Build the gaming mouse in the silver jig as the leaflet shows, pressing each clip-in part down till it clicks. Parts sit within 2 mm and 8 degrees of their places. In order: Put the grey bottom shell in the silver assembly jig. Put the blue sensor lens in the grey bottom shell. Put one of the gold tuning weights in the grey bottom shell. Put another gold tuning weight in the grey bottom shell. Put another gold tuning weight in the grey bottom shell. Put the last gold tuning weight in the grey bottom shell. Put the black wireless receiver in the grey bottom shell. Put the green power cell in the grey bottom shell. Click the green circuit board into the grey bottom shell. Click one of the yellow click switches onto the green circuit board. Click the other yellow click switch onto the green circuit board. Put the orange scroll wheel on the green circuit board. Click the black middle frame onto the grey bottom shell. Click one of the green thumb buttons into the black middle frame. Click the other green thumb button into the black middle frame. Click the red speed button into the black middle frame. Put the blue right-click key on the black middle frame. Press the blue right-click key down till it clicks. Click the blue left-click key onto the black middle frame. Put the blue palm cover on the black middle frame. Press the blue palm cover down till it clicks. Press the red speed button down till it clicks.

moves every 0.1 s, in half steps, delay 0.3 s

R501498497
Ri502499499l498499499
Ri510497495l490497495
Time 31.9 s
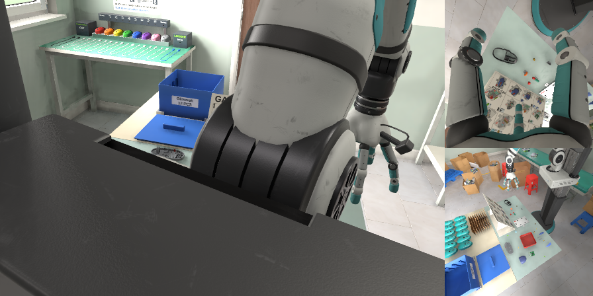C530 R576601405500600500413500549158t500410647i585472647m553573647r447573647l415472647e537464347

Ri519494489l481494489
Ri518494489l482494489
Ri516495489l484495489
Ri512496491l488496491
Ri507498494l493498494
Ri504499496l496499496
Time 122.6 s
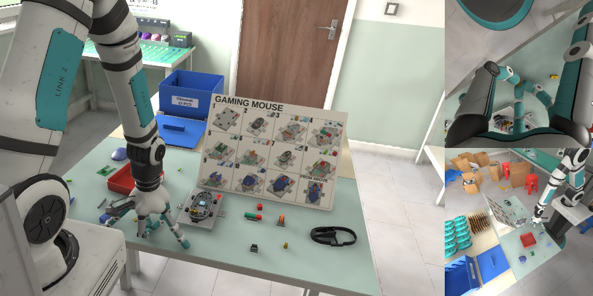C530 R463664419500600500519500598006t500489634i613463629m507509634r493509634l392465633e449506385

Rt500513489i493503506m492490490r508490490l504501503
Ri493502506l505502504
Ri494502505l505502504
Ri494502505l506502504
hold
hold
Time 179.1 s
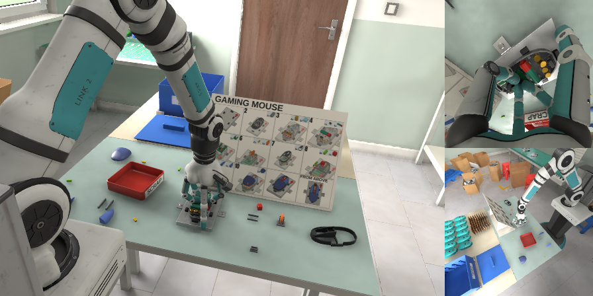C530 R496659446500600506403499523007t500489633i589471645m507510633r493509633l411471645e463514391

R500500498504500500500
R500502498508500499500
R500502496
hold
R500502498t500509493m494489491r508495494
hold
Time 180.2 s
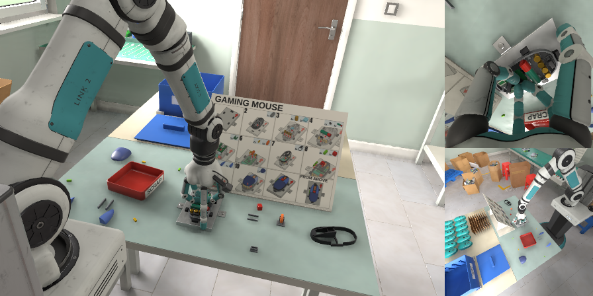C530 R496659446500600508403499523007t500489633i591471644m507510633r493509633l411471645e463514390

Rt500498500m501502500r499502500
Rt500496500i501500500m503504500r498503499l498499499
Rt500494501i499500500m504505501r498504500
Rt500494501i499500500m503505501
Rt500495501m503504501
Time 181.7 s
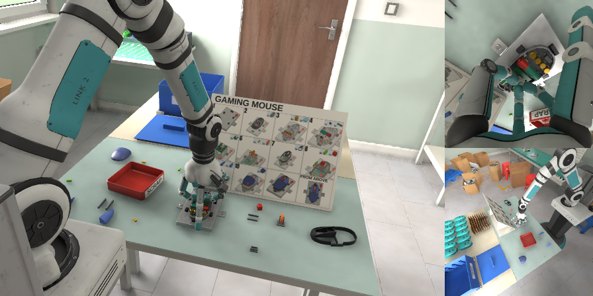C530 R496657446502600509407498536006t500489628i606465635m508510629r494507628l396466636e462513389

Rt500504500m497496500r502497500
Rt500503498i500500501m498498498r502498498l501500500
Rt500500501i501500500m499499500r501500500l499500499
Rt500500501
Rt500504498i498501501m497496498r503497498l502501502
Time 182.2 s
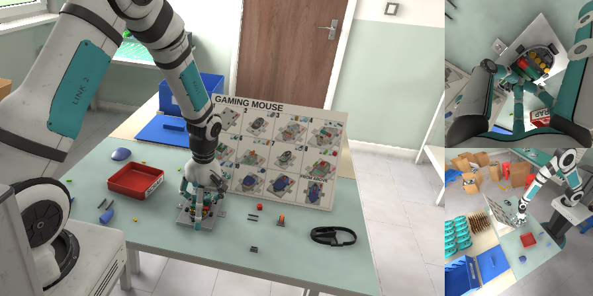C530 R496657446501600509407498536011t500487632i612463629m508511633r492510632l388463630e462513389

Rt500501500i500500499m499499500r500500501l500500501
Rt500502499i500500499m499499499r501499499
Rt500505497i498501502m496496497r503496497l503501503
Rt500501500i501500500m499500500r501500500l499500500
Rt500503498i500500501m497497498r503497498l503501503
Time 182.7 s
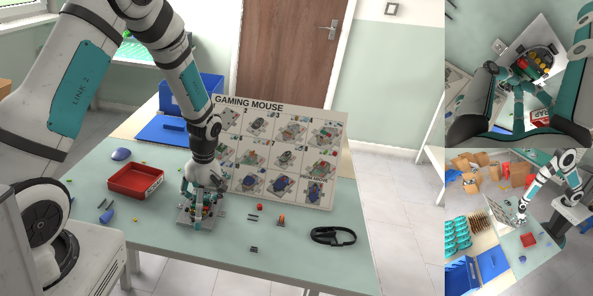C530 R496657446501600509407498536007t500489631i611464630m507509632r493509632l388464630e462513389

R500502496t500497503i502499499m500501502r500502502l498499498
R500508496m500501501
R500510498
R500508500
R500506500
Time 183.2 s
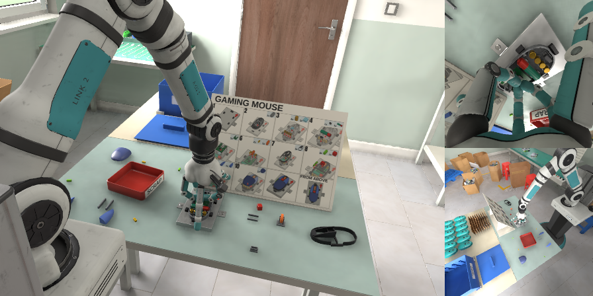C530 R495658445501600509407498536004t500491631i613463629m507508632r493508632l389464631e462513389

Rt500499501
R500506498m499501501
hold
Rt500498502m499501502
hold
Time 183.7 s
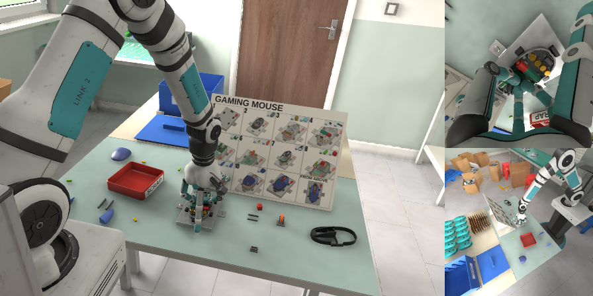C530 R495659445501600509407498536005t500490632i611464631m507508632r493508632l388463630e462514390

R500504500t500495502m500504502r499502500
R500490500t500491502m503507502r497505500
R500474498t500487502m505511502r496507500
R500464498t500493500m504506500
R500464496t500499500m502502500
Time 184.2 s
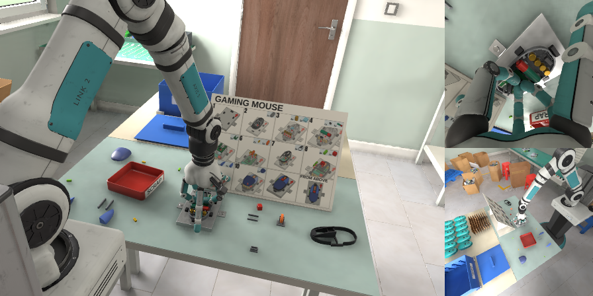C530 R495658446501600508407498536011t500486633i611464631m507510633r492510632l388463630e462514390

R500478498t500502499
Rm500499500
hold
hold
hold
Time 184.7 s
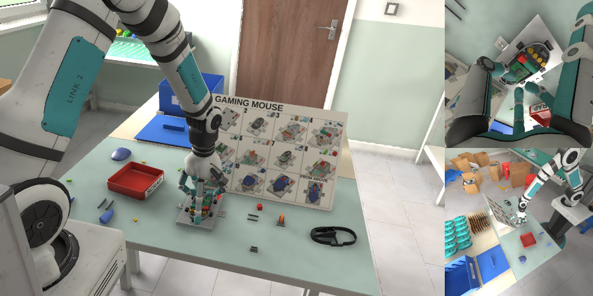C530 R495652446502600509407498536023t500480633i611464631m511516633r489516632l388463630e460510386

R477490490500504500500
R448482481500510500500
R417484469498522500500
R392492462494536503500
R382498459492544505500
R382502459492546505500
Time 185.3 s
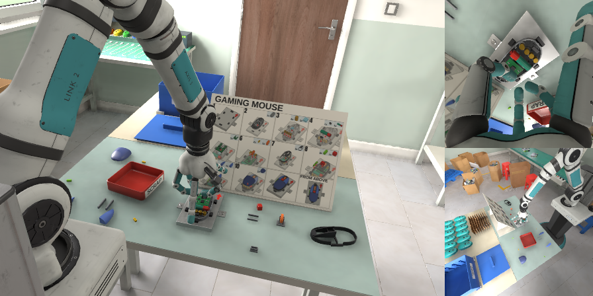C530 R488650443502600508409498542023t500481632i611464631m511516633r489516632l388463630e453506382

R390512460494542505500
R406522464494534505500
R442534477496522504500
R475540488498510504500
R494526497
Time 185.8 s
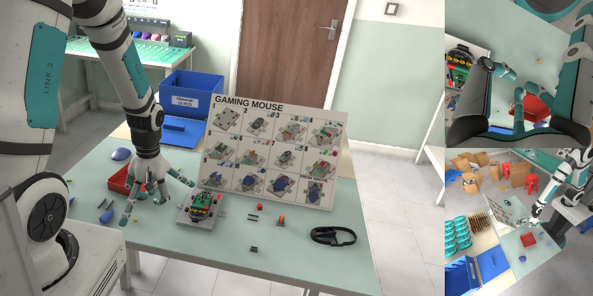C530 R456651432502600502432500574023t500481632i611464631m511516633r489516632l388463630e441502379

R500508498
hold
R500498498500502500500
hold
R502498498
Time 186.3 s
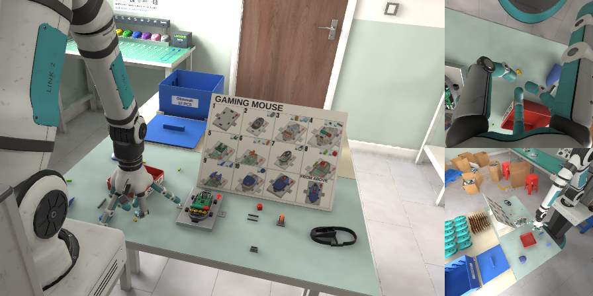C530 R450658429500600500438500578023t500481632i611464631m511516633r489516632l388463630e441504384

hold
hold
hold
R502518498500498500500
R502538500
R502538500500498500500
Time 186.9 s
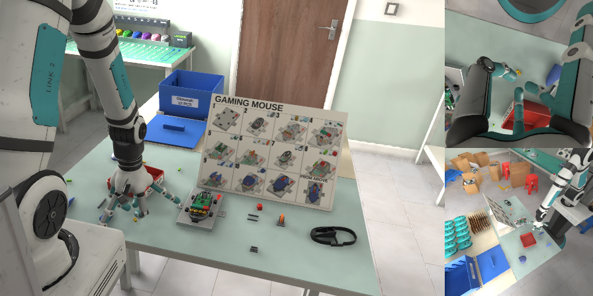C530 R450658429500600500439500579023t500481632i611464631m511516633r489516632l388463630e441504384

R502526498
R500512496
hold
hold
hold
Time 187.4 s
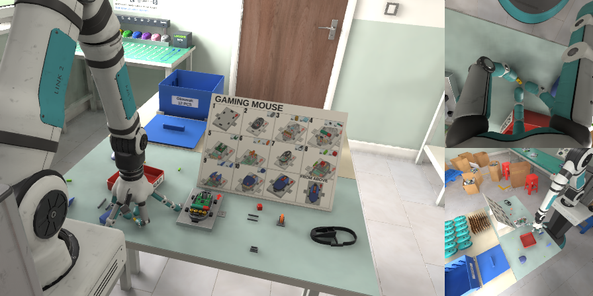C530 R450666430500600500438500578023t500481632i611464631m511516633r489516632l388463630e442509391

Rt500501500m499498499r501499500l499500499
Rt500505500m497495499r503496500
Rm497496500
Rt500505500m497496500r503496500
Rt500505500m497496500r503496500
Rt500505500m497496500r503496500
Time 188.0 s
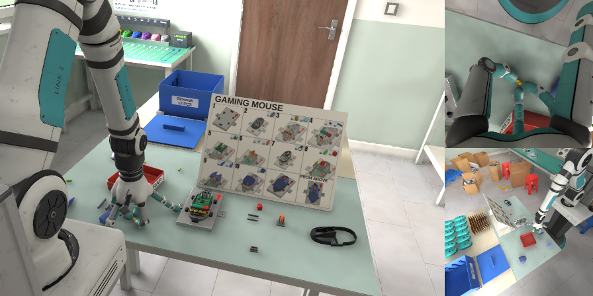C530 R450666430500600500438500578015t500484632i611464631m509512632r491513633l389464631e442509391

Rt500503500m497496500r503496500
R502500498t500503497i500500499m498497497r502497497l499500499
Ri499500501l501500500
Rl501500501
Ri499500500
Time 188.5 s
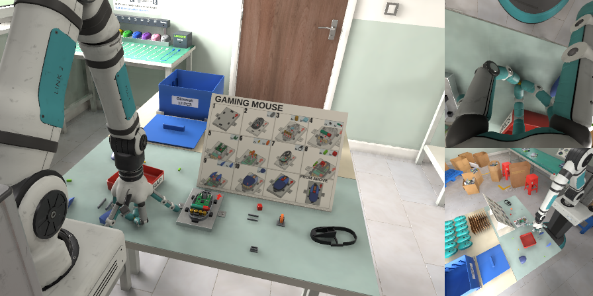C530 R450666430500600500438500578008t500488633i611464631m507509634r493510634l389464631e442509391

hold
hold
R502492498i498501502m498498498r502498498
R502486498l501500500
R500484498
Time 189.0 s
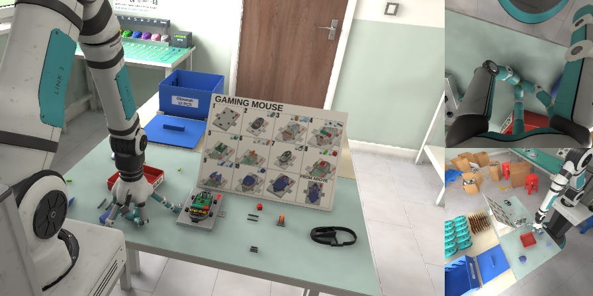C530 R450666430500600500438500578008t500488632i608465633m507509632r493510632l391464632e442509391

R502482498i497501502l501501501
R506462501500506500500t500504497i497501502m497497497r503497497l504502503
R514440505500516500500
R544440520500530500500t500505497i497501502m496496497r503496497l505502504
R578452537500544500500t500506496i497501502m496496496l504501503
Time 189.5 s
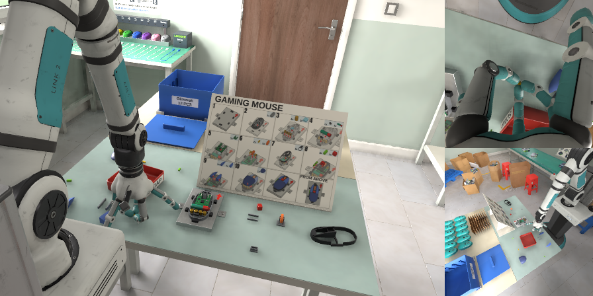C530 R451662430500600500438500579008t500488632i605466635m507509632r493510632l392465633e442507388

R597472547500556502500i497501502r504495496l504501503
R603490551500562500500t500507495i497501502m495495495
R603498553500560498500i497501502m495494494r505494495l503501502
R599500553500558498500t500508494i497501502l503501502
R587504548502548500500
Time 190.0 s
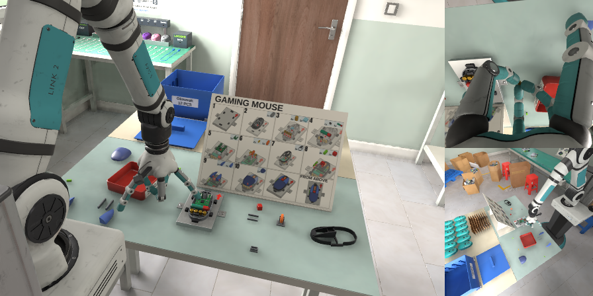C530 R471650440499600500479500598008t500488632i601467638m507509633r493510632l399467639e448506384

R572510542502536500500t500509493i497501502m494493493r506493494l503501502
R547520528500522498500
R523528514500512498500t500510492i497501502m493492492r506492493l503501502
R506520503i497501502
hold
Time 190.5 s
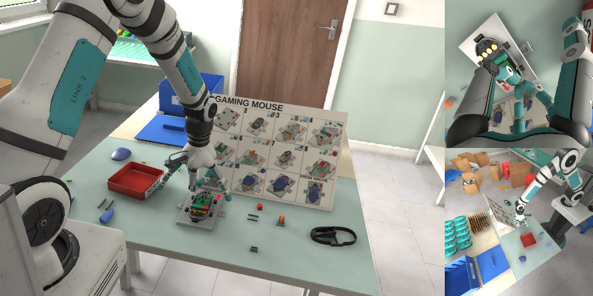C530 R493652453499600500520501598008t500488632i597468641m507509633r493510632l402468641e460515393

Rt500511491i497501502m492491491r507491492l502501501
hold
Rt500512490i497501502m492490490r508490491l503501501
Rl503501501
Rm491490490l504501502
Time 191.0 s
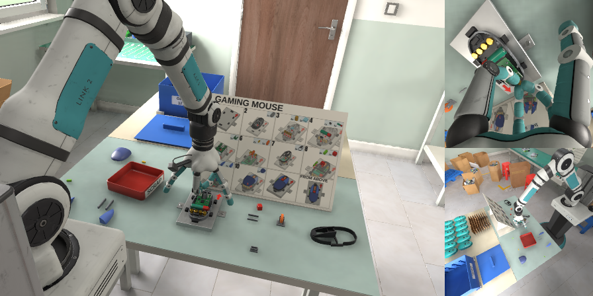C530 R494655454500600500522500598008t500488632i593470644m507509633r493510632l406470643e461516394

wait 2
R498506500502498500500
R498512502500496500500
R498514500
R500510498
R500508496
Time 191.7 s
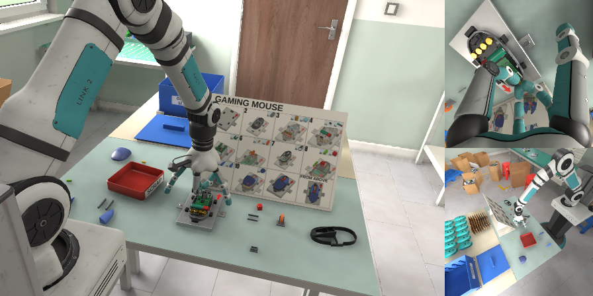C530 R493656454500600500521500598008t500488632i592470645m507509633r493510633l410471645e461517395

R502506496
R502504496
R499504494
R499504494
R501504494
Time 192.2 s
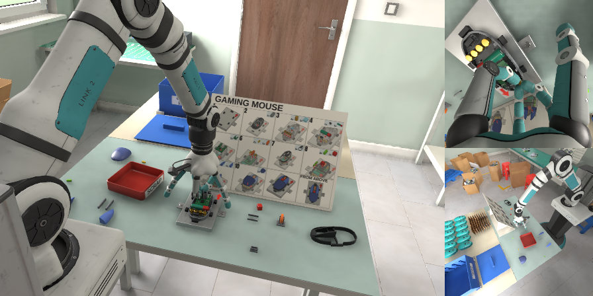C530 R494659454500600500520500598008t500489632i592470645m507509633r493510633l410471645e462518396

R502504496500500500500
R504502500
R502502500
hold
hold
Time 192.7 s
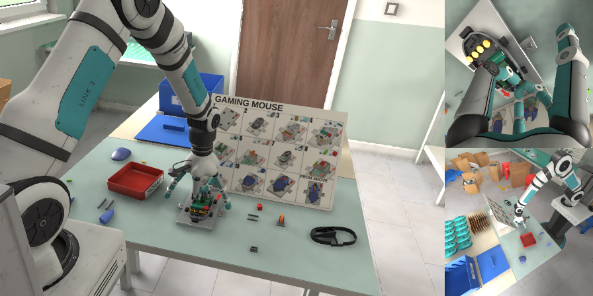C530 R494659454500600500520500598008t500489632i592470645m507509633r493510633l410471645e462518396

R500502500
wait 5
Rt500506496m495495495r504495496
Rt500501500m500499500r500499500
Rt500499500m500501500r500501500
Rm501501500r499501500
Rt500498500m501502500r499501500
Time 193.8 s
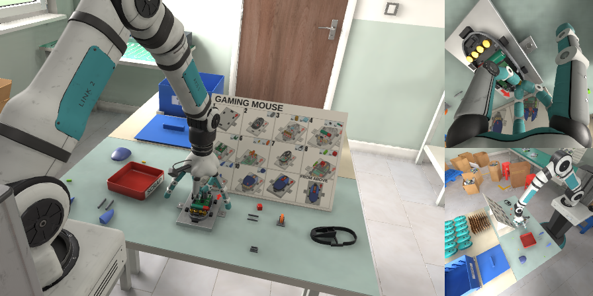C530 R494659454500600500520500598008t500488632i592470645m507509633r493510633l410471645e462518396

R500500498r499502500
Rt500495500m503505500r497505500
Rt500495501m504505501
Rt500497500m504505501r497505501
Ri509497495m502502500r499501500l490497495
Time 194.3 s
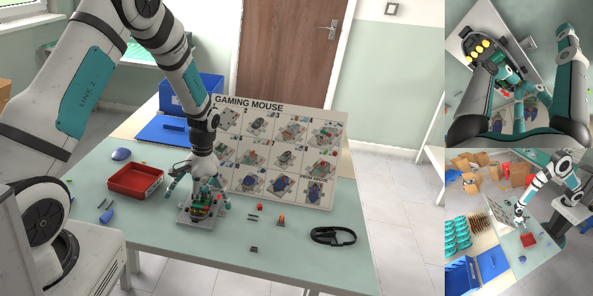C530 R494659454500600500520500598012t500486632i592470645m508511632r492512632l410471645e462518396

Ri512496492m499500500l485495491
Rt500500501i511496492m499499500r501498500l483494488
Ri508497494m499499500l487496490
Ri511497491l491497492
Rl494498495
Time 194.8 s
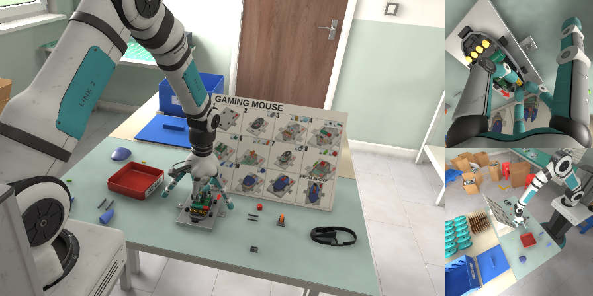C530 R494659454500600500520500598020t500483632i601467639m511515633r489515633l398467638e462518396

R500494500i506498495
R498486500
R499484508
R504490522
R506498524
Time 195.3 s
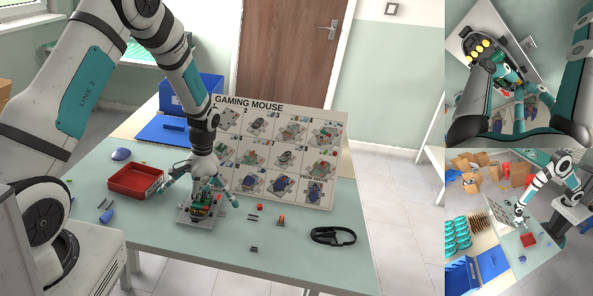C530 R493658454500600500520500598019t500483633i613463629m510514633r490514633l387463629e461518396

R505504512
R504504502
R502504498
R500504498
R500504498
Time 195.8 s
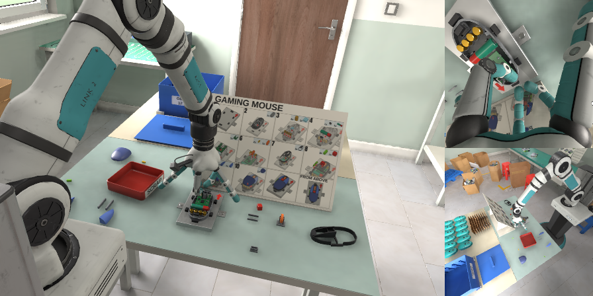C530 R494658458500600500520500598019t500483633i613463629m510514633r490514633l387463629e462520398

hold
hold
R500498500t500499501
R500492500
R498480498
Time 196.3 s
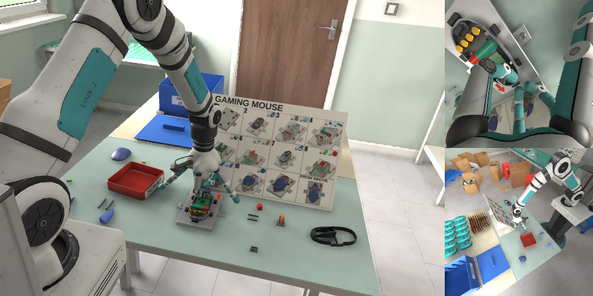C530 R494658458500600500520500598018t500483632i613463629m510514633r490514633l387463629e462520398

R496470496
R498466498
R500468498
R502480500
hold
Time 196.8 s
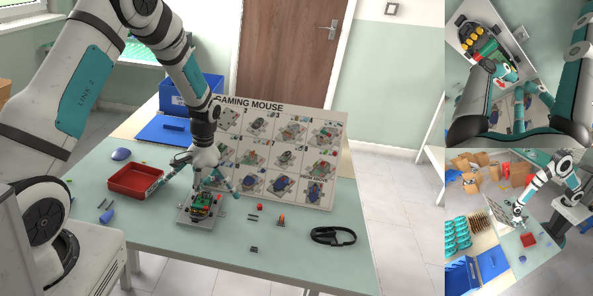C530 R494653458500600500520500598019t500482633i612463629m510514633r490514633l387463629e460517395

hold
R500498498
hold
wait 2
R483490512500508500500t500499500m501501500r499501500
R463484530500518500500
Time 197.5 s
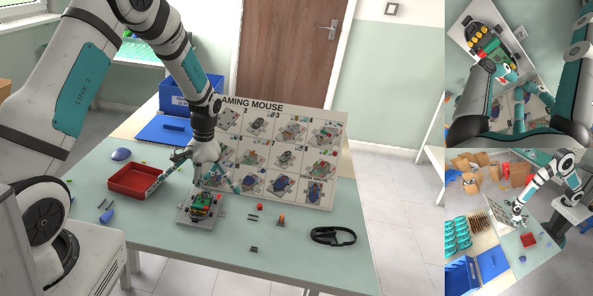C530 R494650458500600500520500598019t500482633i612463629m510514633r490514633l387463629e460516394

R440486550500540500500
R427492563500562500500
R424496565500572500500
R427498561502576500500
R433498556502576500500
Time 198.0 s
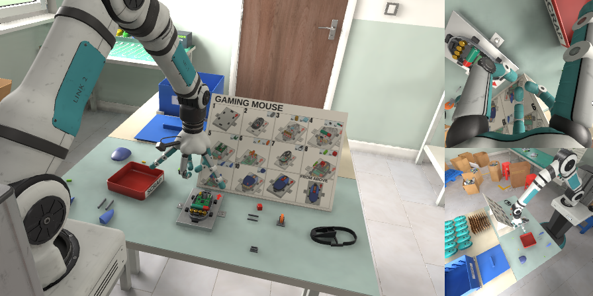C530 R482648469500600500548500588021t500481633i612463629m511515633r489515633l387463629e454517398

R435498554502576502500
R435498554502578502500
R435500556500578500500
R433500558500576500500
R431504560502576500500
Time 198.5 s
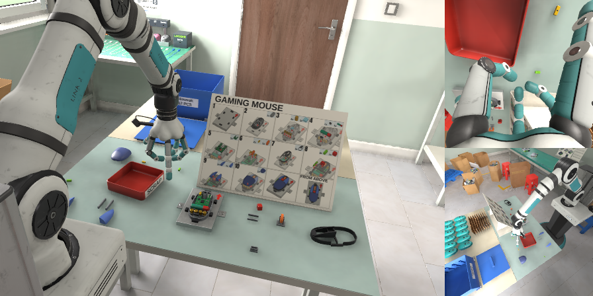C530 R462648485501600500595500532021t500481633i612463629m511515633r489515633l387463629e445522406

R433516556502570502500
R442530547502558502500
R465538529502538500500
R487540511502520500500
R498524500
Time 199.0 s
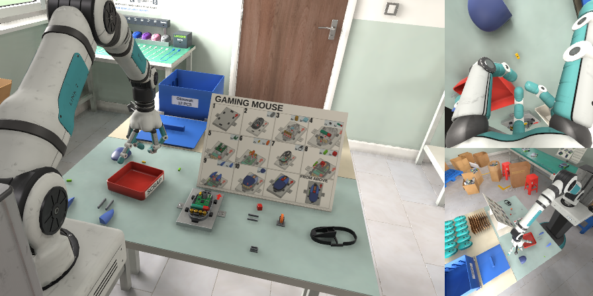C530 R444652501500600499594499466021t500481633i612463629m511515633r489515633l388463629e437533416

hold
hold
R502498498
hold
hold
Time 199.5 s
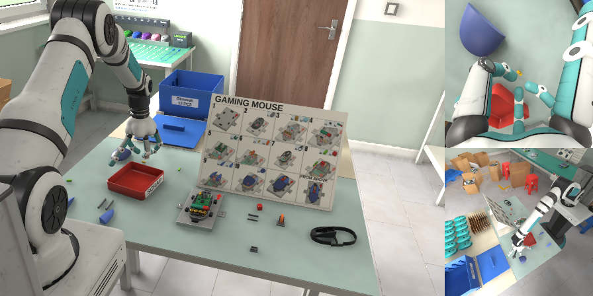C530 R441658503501600500591500458021t500481633i612463629m511515633r489515633l388463629e436537419

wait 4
R504496498
hold
R502498498
hold
R502502498
R504518496500504500500
R506534495500508500500
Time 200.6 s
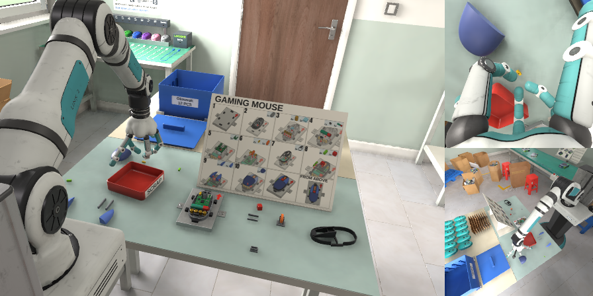C530 R442658503500600500591500458021t500481633i612463629m511515633r489515633l388463629e437537419

R504534496500506500500
R502524498
R502512498
R502502498
hold
